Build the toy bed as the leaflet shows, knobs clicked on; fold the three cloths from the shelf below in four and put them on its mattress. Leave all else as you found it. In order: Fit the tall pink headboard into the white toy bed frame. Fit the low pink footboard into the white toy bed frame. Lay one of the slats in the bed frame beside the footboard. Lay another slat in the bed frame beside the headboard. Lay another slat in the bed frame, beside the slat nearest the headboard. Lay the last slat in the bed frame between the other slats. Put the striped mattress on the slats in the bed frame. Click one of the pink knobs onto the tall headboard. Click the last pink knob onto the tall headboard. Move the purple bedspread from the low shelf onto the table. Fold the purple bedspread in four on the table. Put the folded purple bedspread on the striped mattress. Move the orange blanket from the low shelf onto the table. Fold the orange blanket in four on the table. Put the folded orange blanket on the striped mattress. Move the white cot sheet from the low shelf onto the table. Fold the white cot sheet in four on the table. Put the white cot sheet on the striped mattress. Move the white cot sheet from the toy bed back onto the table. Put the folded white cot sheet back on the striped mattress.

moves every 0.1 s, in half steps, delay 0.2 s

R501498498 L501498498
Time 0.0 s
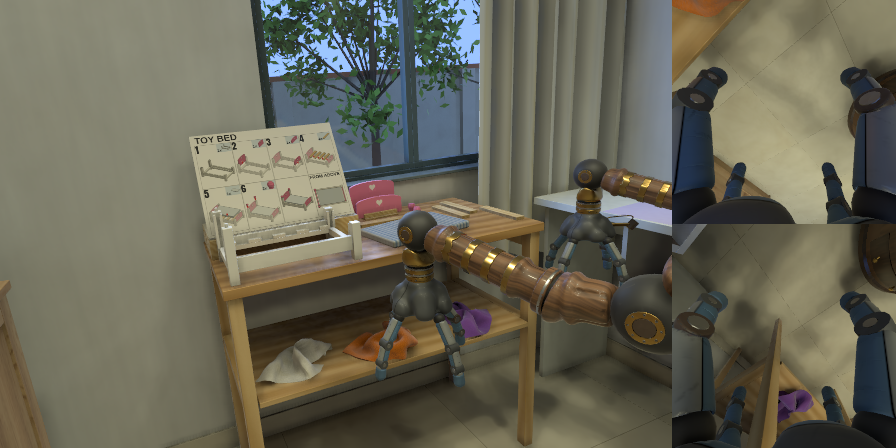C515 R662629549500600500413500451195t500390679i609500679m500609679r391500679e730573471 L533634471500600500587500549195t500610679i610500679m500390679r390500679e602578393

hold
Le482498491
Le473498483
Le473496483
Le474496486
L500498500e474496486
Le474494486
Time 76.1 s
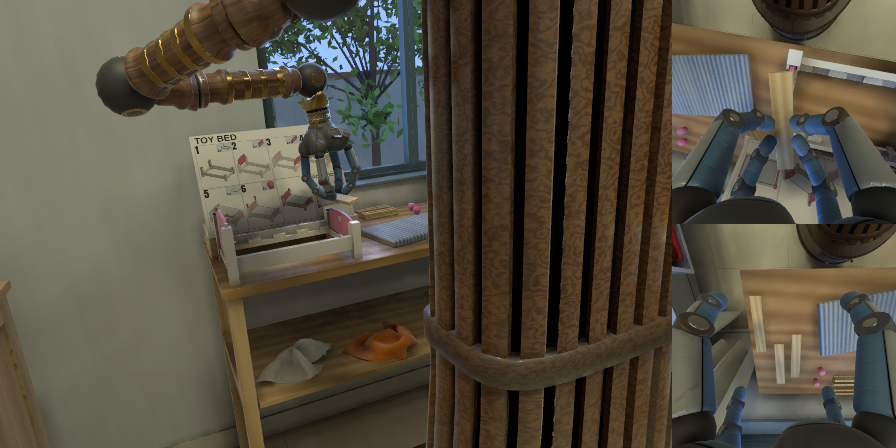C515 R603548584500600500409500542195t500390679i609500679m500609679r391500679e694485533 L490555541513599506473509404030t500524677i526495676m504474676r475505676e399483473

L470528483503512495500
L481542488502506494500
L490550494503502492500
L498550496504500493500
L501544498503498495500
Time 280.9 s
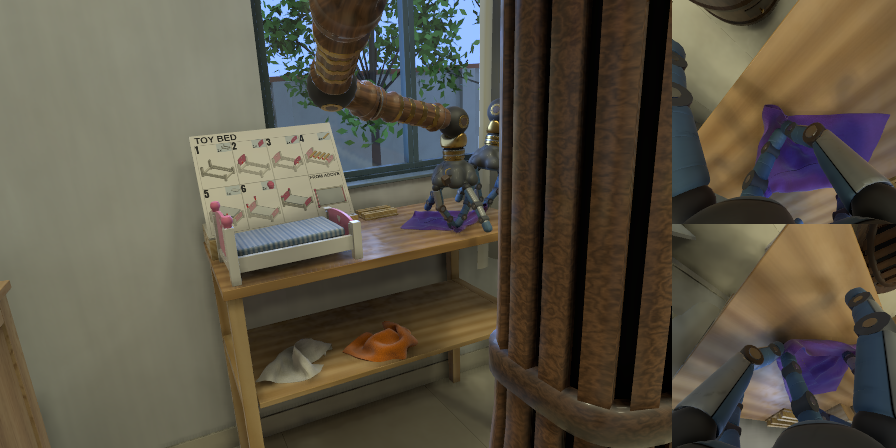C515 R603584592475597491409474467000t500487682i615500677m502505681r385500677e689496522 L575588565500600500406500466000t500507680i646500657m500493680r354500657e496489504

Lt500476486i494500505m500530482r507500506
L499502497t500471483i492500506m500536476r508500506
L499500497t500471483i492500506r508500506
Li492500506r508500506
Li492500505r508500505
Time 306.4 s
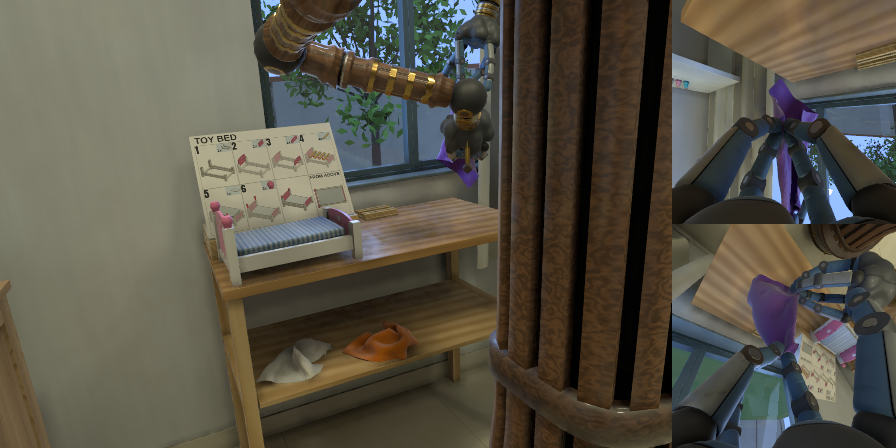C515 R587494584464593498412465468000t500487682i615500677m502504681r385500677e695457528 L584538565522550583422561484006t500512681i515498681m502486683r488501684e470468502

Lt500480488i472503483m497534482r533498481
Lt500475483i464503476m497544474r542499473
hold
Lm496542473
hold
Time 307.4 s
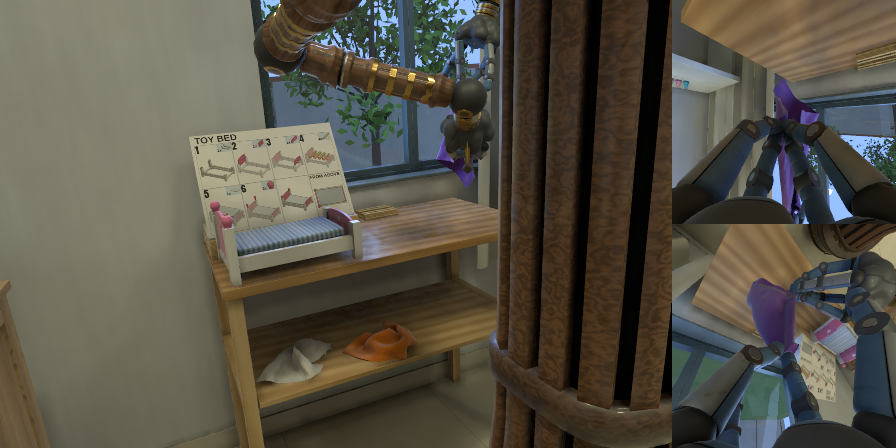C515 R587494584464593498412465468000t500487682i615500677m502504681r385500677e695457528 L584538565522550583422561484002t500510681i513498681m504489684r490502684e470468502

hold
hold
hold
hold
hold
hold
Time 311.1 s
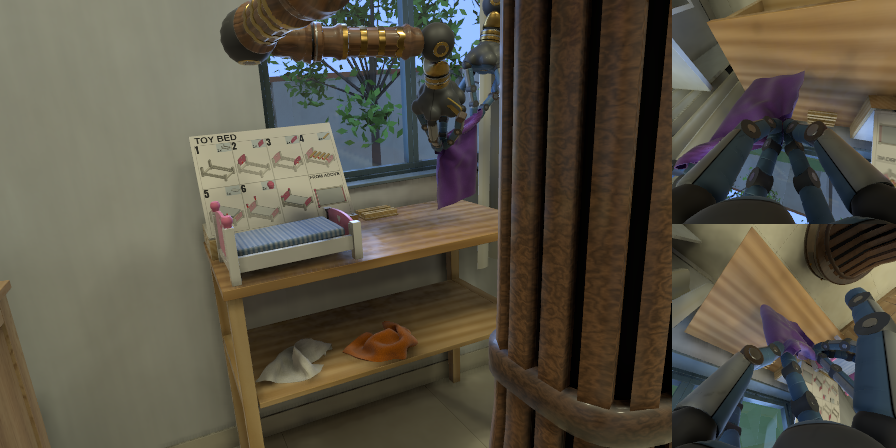C515 R594513576476597491409474467000t500487682i615500677m502505681r385500677e697462526 L565530559513585552454551428001t500510681i513498681m504489684r490501684e455463496

R502516494 L476486497483500496500
R502516494t500518490 L476484497483500496500
R504516493 L476482497483498496500
R503516492 L474486495483498496500
R502516494t500520489m499479488 L476486497484498495500
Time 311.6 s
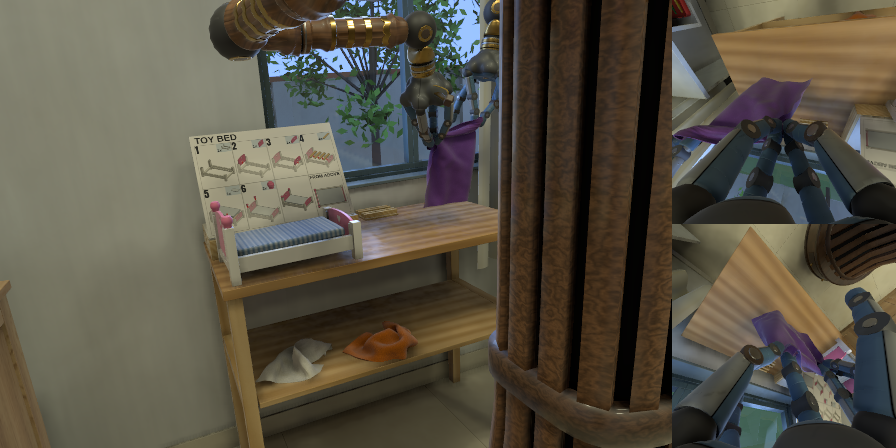C515 R595518575476597491409474467000t500487683i615500677m502505681r385500677e698465524 L558527559516592537456540419001t500510681i513498681m504489684r490501684e451461493

R503514495t500523487m499476486e502506497 L478488498486500496500
R503510495t500525485m499472483e501502498 L479490499488500497500
R504508498t500527484m499469481e501506498 L482490498491498499500
R504506498t500528482m499466478e500504500 L486494496493498500500
Rt500529482m499465477
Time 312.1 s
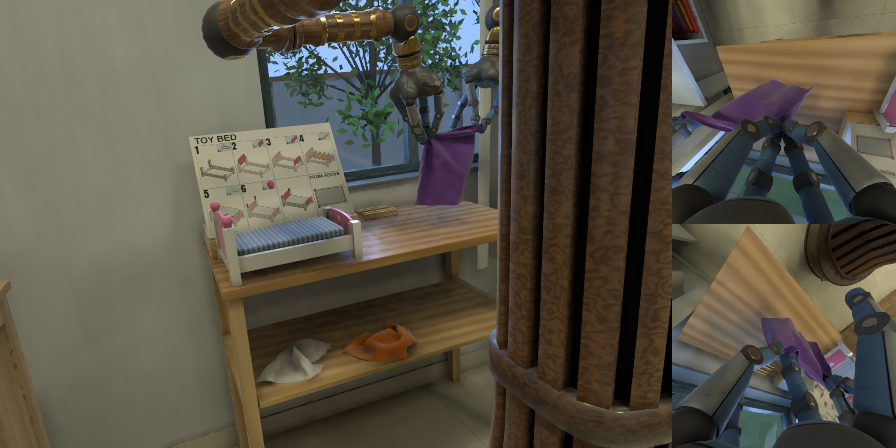C515 R595522573475596491409474467000t500487683i615500677m501505681r385500677e699468523 L554524558519595525458531415002t500510681i514498681m505489684r490500684e448460491

hold
L492498497
hold
hold
hold
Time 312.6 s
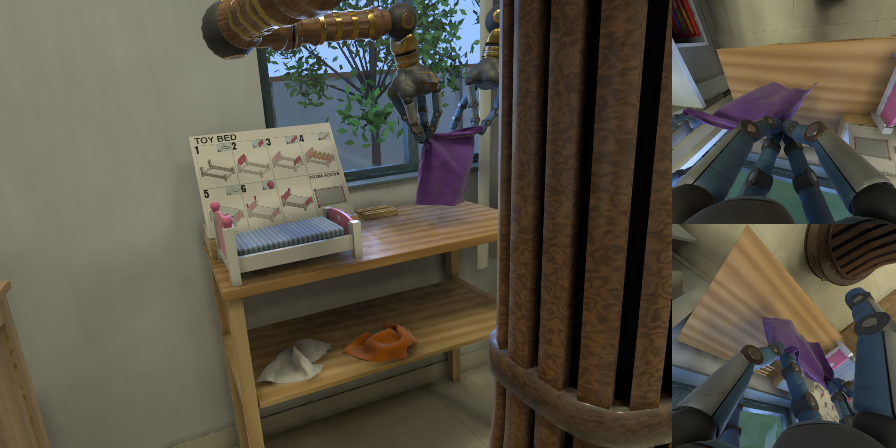C515 R595523573475596491409473467000t500487683i615500677m501505681r385500677e699468523 L553523558520596522458528414002t500510681i514498681m505488684r491500683e448460491

hold
hold
hold
hold
hold
hold
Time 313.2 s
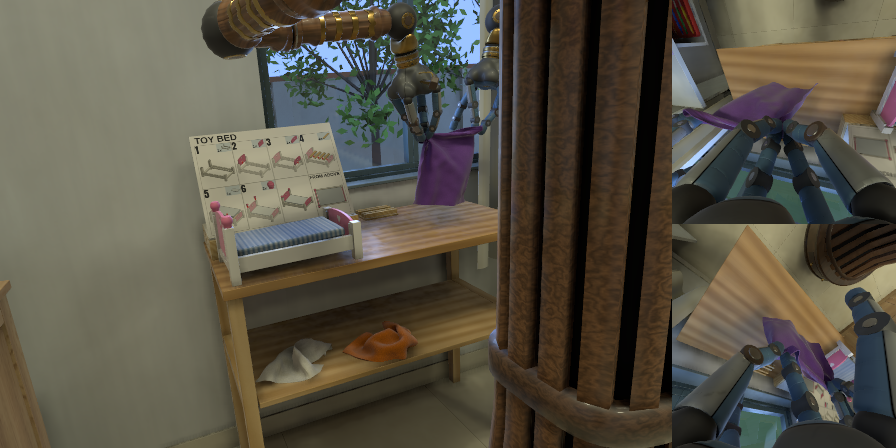C515 R595523573475596491409473467000t500487683i615500677m501505681r385500677e699468523 L553523558520596522458528414002t500510681i514498681m505488684r491500683e448460491

R504498500
R503498507 L491500504
R499498513 L487500513500498500500
R493498522 L483502523497498501500
R489500531501500498500 L481502530497498501500
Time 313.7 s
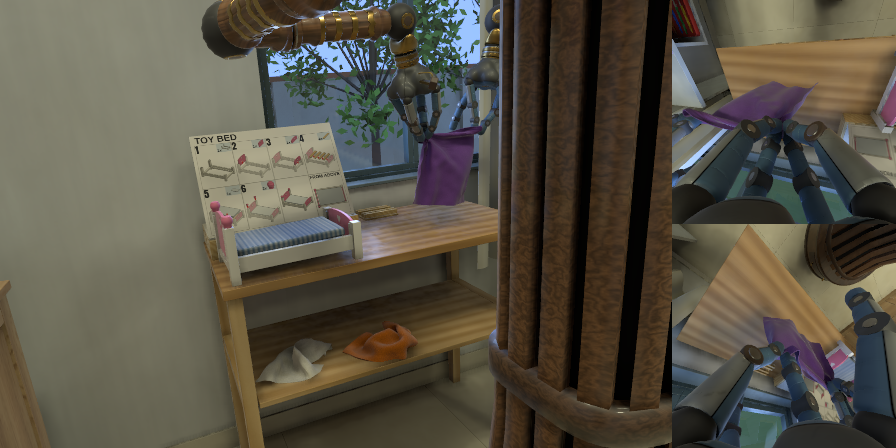C515 R595523574475596491409473467000t500487682i615500677m501505681r385500677e699468523 L552523559520596522458528414002t500510681i514498681m505488684r491500683e448460491

R489500540 L480500539497498501500e512502508
R485500545 L475500546496498500500e513500509
R483500549 L476500549496498500500e519500512
R482500550 L476502549497498498500e520502513
R483500549 L475502550498498499500
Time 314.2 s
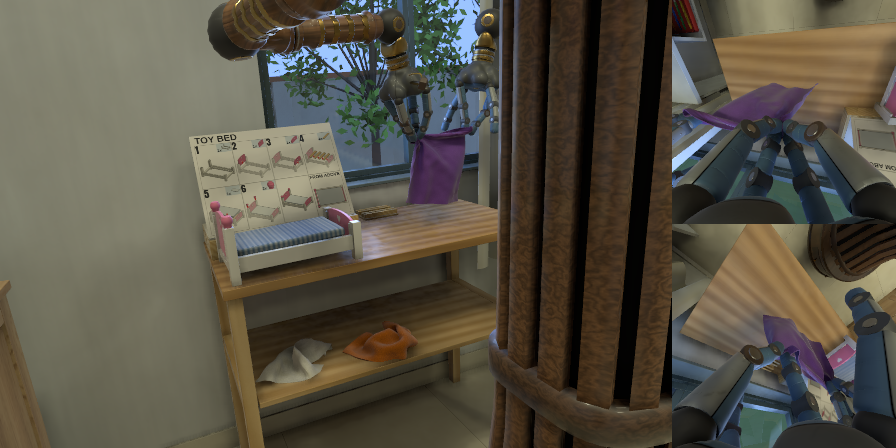C515 R591524583475596491409473467000t500487682i615500677m501505681r385500677e693468529 L549524568521596518458526413002t500510681i514498681m505488684r491500683e450460493

R481498548 L475502550497498501500
R481500548e458494528 L476502549497498501500
R483500549e459490526 L476500549497498501500
R481500548e453492529 L476500549497498501500
R480500549e451494528 L476502549496498500500
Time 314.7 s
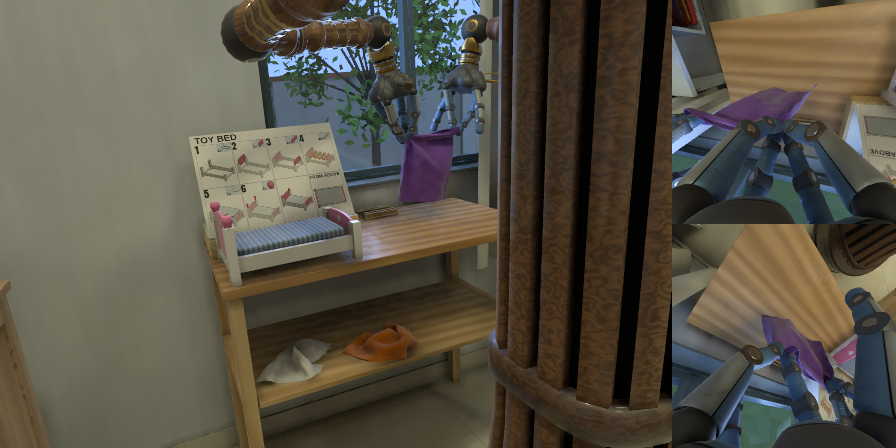C515 R585525598475596490409473467000t500487682i615500677m501505681r385500677e682467536 L543525583523596513459522412002t500510681i514498681m505489684r491500684e456461496

R481502548e453496525 L477504547
R483504546e451498525 L477506547498498499500
R485510538e455500521 L480512539498498499500
R488520530 L482522531499498502500
R492532521 L487534520
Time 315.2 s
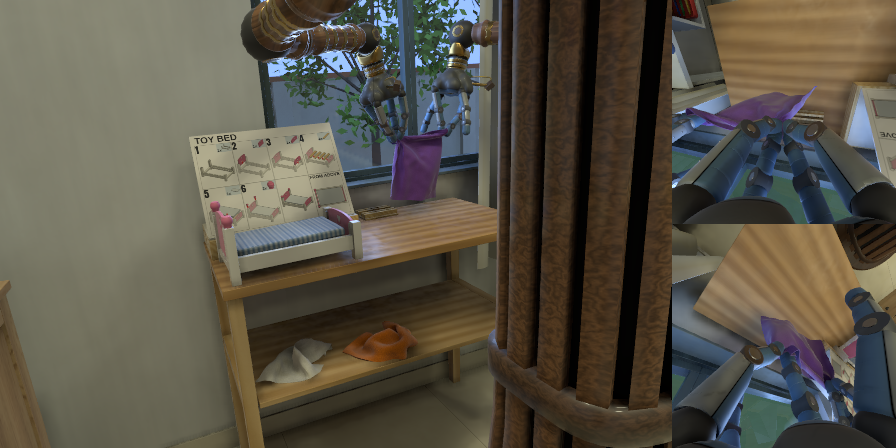C515 R579526612475596490409473467000t500487682i615500677m501505681r385500677e671465543 L538526597525596509459519411001t500510681i514498681m505489684r491500684e465461500

R495542511 L491544511
R501544503 L494548501
R504544493 L497546493
R507542481e507524493 L501544479e499522497
R511540471e514522490 L504542472e492520495
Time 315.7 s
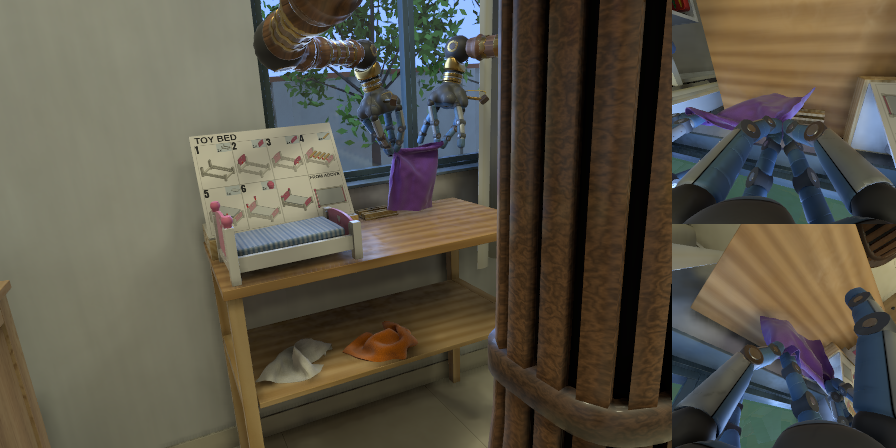C515 R578537616475596491409473467000t500487682i615500677m501505681r385500677e666470545 L537537601525597508459518410001t500510681i514498681m505489684r491500684e471466502

R513536465e519526486 L507538467
R514538464e520528484 L509538460500500500500
R514538464e521526482 L509538460
R515536462e517526485 L508540462
R515538462e518526483 L508540462
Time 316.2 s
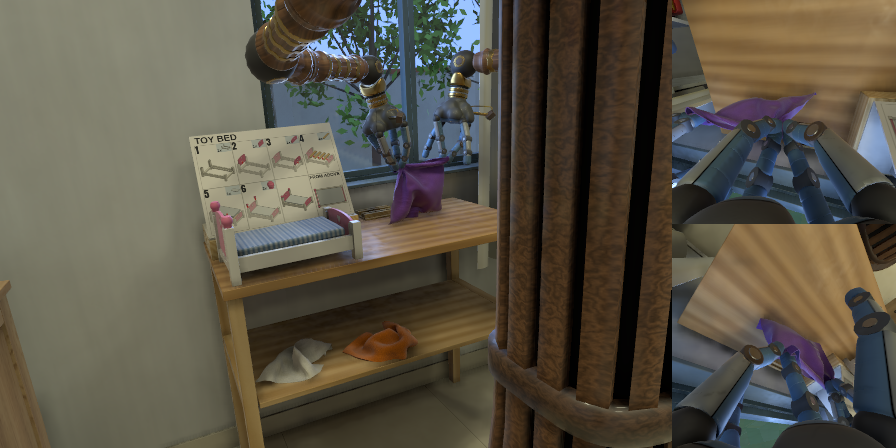C515 R580547609475596491409474467000t500487682i615500677m501505681r385500677e671477541 L539547594524597509459518410001t500510681i514498681m505489684r491500684e466472499

R515538465e519526481 L510538462
R515536462e516526482 L510538462
R515536462e516524482 L509540460
R514536464e516524482 L509538460
R515538462e516522482 L509538460
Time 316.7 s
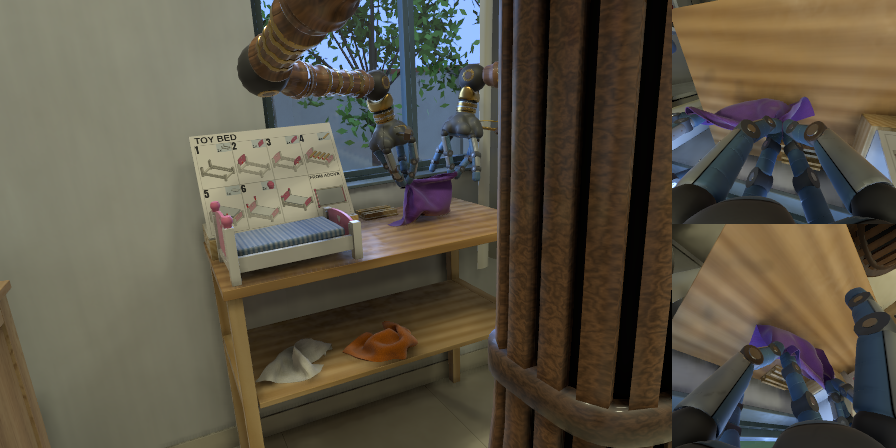C515 R584559598475596491409474467000t500487682i615500677m501505681r385500677e679484535 L543559584525597508459518410001t500510681i514498681m505489684r491500684e462479496

R516534460e516524479 L511536460
R517532459e517524477 L510534459
R515530458e518520479 L511532457
R516528456 L512530455
R518526457 L513528454
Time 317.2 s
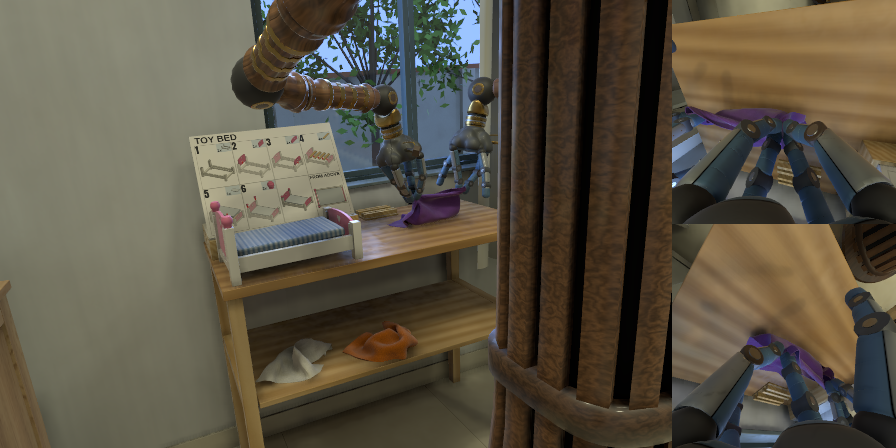C515 R587568589475596491409474467000t500487682i615500677m501505681r385500677e685490528 L546568575525597509459518410001t500510681i514498681m505489684r491500684e458485492

R519524455 L511526453
R519524452 L512524451
R519522452 L515524450e493516488
R519522452 L514524452e495512492
R519522452 L514524452e496516491
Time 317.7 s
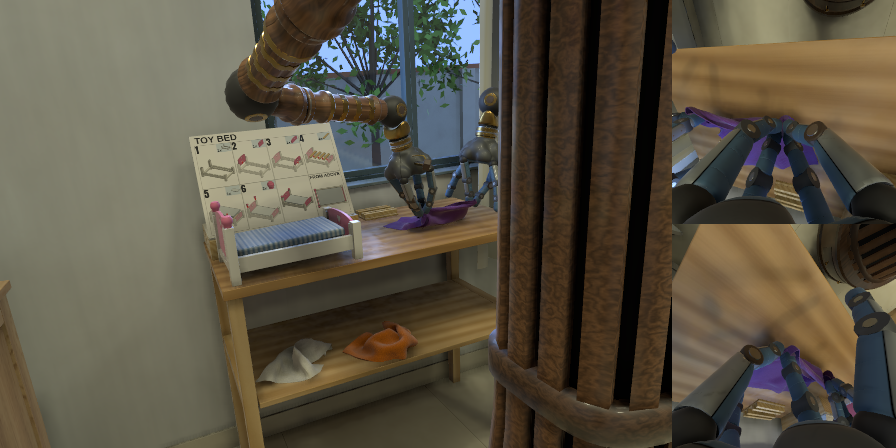C515 R592576577475596492409474467000t500487682i615500677m501505681r385500677e692495520 L550576563525597509459518410001t500510681i514498681m505489684r491500684e455491489

R519524452 L512524451e496516491
R519522455 L514524452
R516520460e516506479 L513522458
R514516466 L508516465
R512510474 L505512474
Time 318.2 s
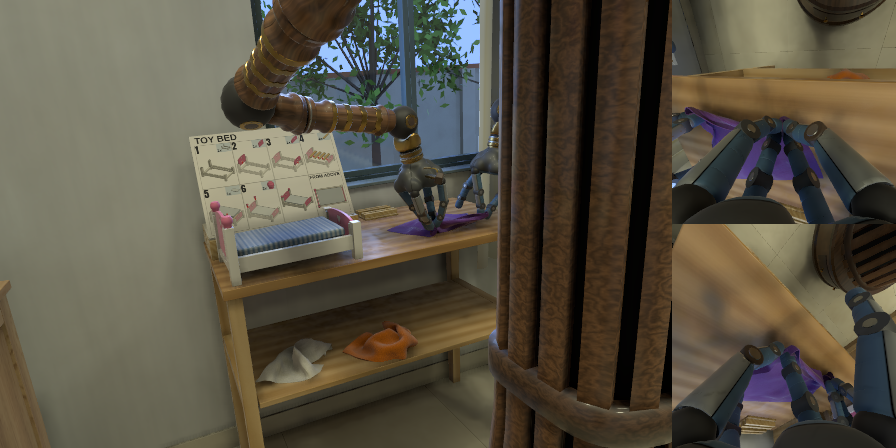C515 R596583564475596492409474467000t500487682i615500677m501505681r385500677e698500511 L555583549524597508459518410001t500510681i514498681m505489684r491500684e454494486

R507508481 L504510479
R504504490
hold
hold
Lt500476484i466502476m496540475r540500474
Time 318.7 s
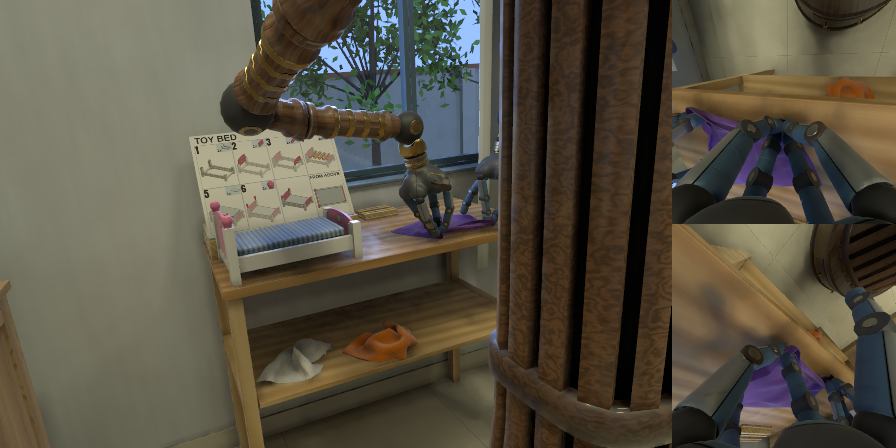C515 R598586559475596491409474467000t500487682i615500677m501505681r385500677e701501507 L557586544525597508459518410001t500510681i514498681m505489684r491500683e453497484

Rt500518487i508500496m499480487r492500497 L498500496t500486489i477502484m496529483r524500486
Rt500498494i517500491m499504496r480500489 Lt500505497i502502496m496504493r501500494
Rt500484497i528500482m499523497r473500483 Lt500516500i519502501m496484497r482500496
Rt500481499m500526497r479500485 L497498498t500520500i518501500m495479496r478499496
Rt500484501m500525499 Lt500517500i514501500m495477496r476499497
R499498497t500495500i505500496m500511500 Lt500507500i504500499m498489499r489499500
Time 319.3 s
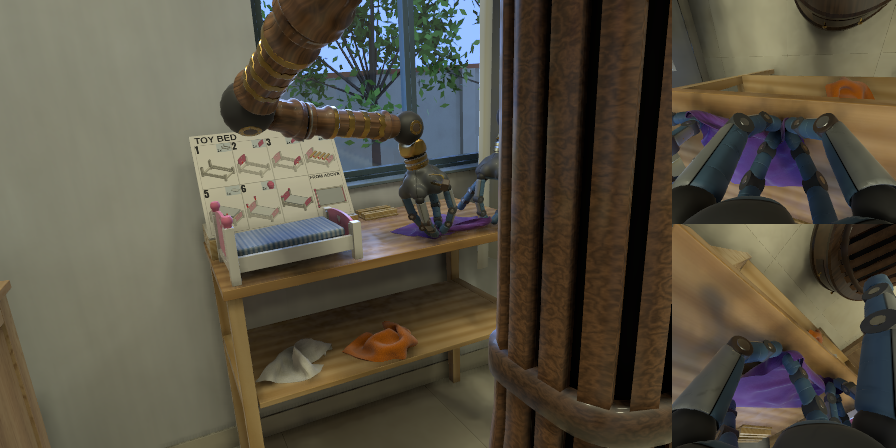C515 R598586559475597491409474467018t500478678i638500664m500516678r361500663e701501507 L557586544524597508460518410018t500521679i523500680m502483680r483501679e453497484

Rm500502501r496500497 Lt500501500m500497501r498500501
Rt500501500 Lm501501501r502500501
Rr498500498
Ri502500498 Lm500501500
hold
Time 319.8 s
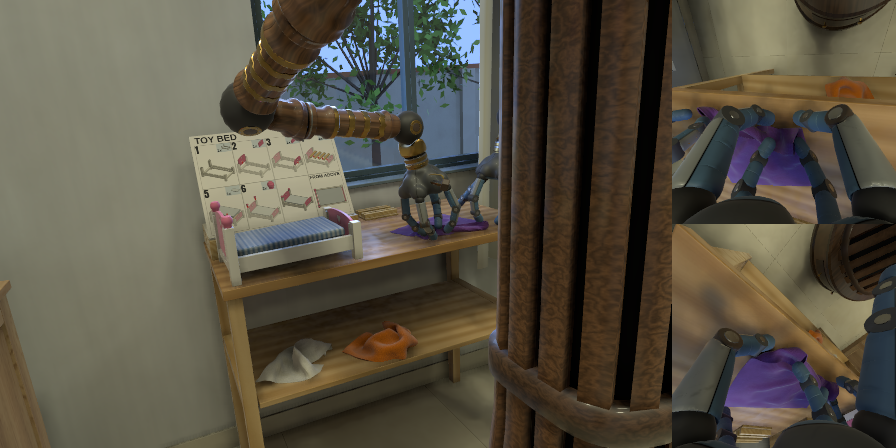C515 R599586559476597491409474467043t500469679i644500659m500531679r354500658e701500507 L557586544524597508460518410043t500531679i531500679m500468679r469500679e453497484

hold
R501486498 L498494499
R500474500 L497488498
R501464503i503500497 L497482498
R501456506 L497478498
R498458511501492498500 L497472498
R491466518503484499500 L496468500
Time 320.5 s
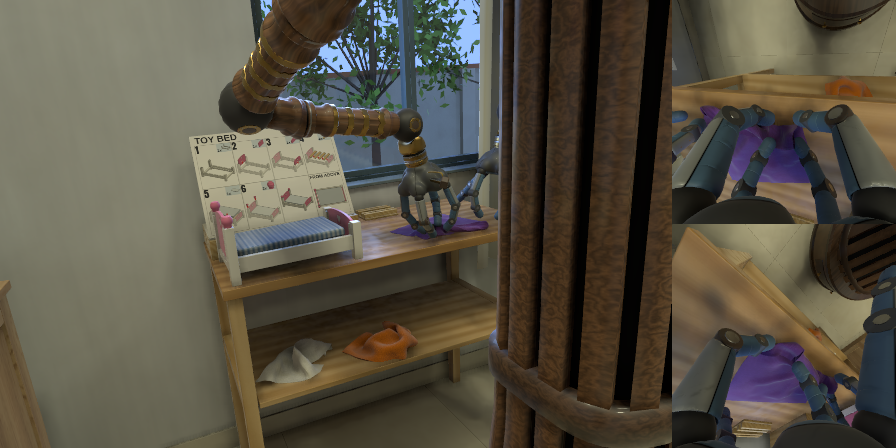C515 R599581560475597491409474467042t500469679i644500660m500531679r354500658e702498508 L556584544524597509460518410043t500531679i531500679m500469679r469500679e452496484

R485480524504480498500 L493470503e497480508
R482490529505478496500 L493474507
R481494530505476496500 L494478510499496502500
R481494530505474496500 L491484513497492505500
R481494530505474496500e466478542 L489488517496490507500
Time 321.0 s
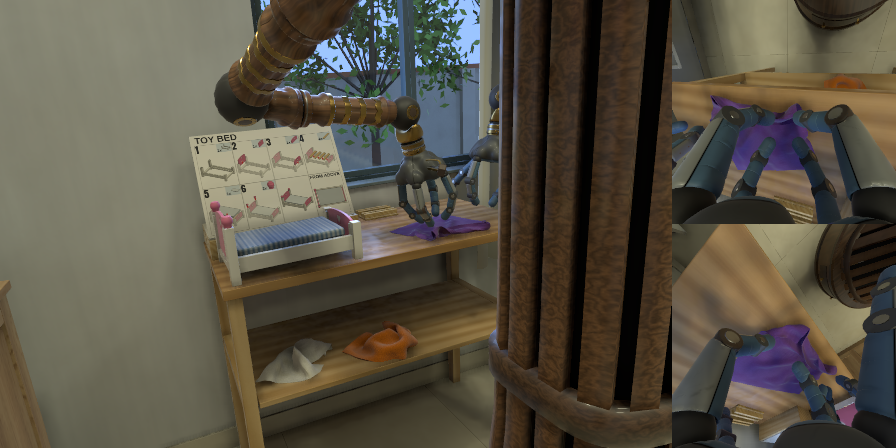C515 R597574565478597491413476456042t500469679i644500660m500531679r354500658e698493515 L555577545524597509460518410043t500531679i531500679m500469679r469500679e451492485

R481494530507474497500 L487490520497490505500
R479494529507474497500 L486492522498490506500
R479494529507476497500 L486496522497490508500
R481494530506476494500 L487496520497490505500
R481494530506476494500 L487494520497490505500
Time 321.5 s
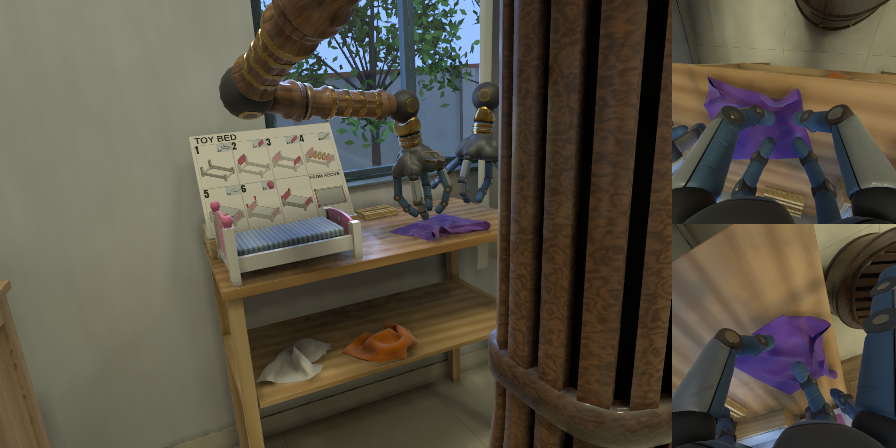C515 R591573575484598490428482433042t500469679i644500660m500531679r354500658e689488526 L552573551518598507467513407043t500531679i531500679m500469679r469500679e453489488

R479494529507474497500 L486492522498490506500e520484517
R480494528507474497500 L488494523498492506500
R482494529507476497500 L488494523496492507500
R481494530507476497500 L486494522496490507500
R481494530506476494500e457482530 L486494522498490506500
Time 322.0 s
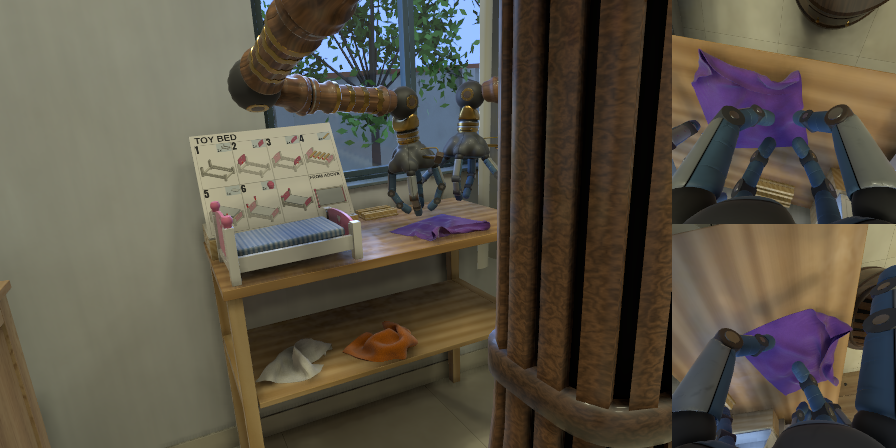C515 R586572584490599492446488416042t500469679i644500660m500531679r354500658e680484534 L549572558512599506475509404043t500531679i531500679m500469679r469500679e458486492

R479494529506474494500e458482528 L486496522498490506500
R479494529507474497500e462488523 L486494522497490505500
R480494528507476497500 L488494523497490505500
R482494529507476497500 L488494523497490508500
R480494528507476497500 L487494520497490508500
